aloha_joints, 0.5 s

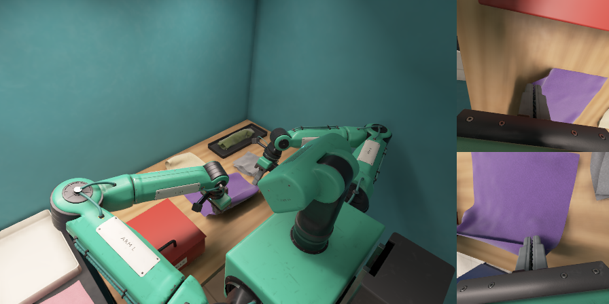R joints 106 81 -104 135 102 -66 39, 417 -278 82, 13 40 -91, 23 -90 -37, 3. L joints 108 14 -101 120 -87 69 15, 414 -58 81, 12 -15 -98, 99 0 12, 2. Torso joints 543. Base. Camera -63 374 841, 56 -56 -61, -69 -72 3
[1.890, 0.251, -1.764, 2.094, -1.514, 1.208, 0.258, 0.02, 1.857, 1.422, -1.812, 2.350, 1.777, -1.159, 0.689, 0.02, 0.543, 0.000, 0.000, 0.000]

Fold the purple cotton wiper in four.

[1.876, 0.256, -1.746, 2.101, -1.467, 1.209, 0.253, 0.02, 1.854, 1.422, -1.805, 2.346, 1.842, -1.208, 0.701, 0.03, 0.543, 0.000, 0.000, 0.000]
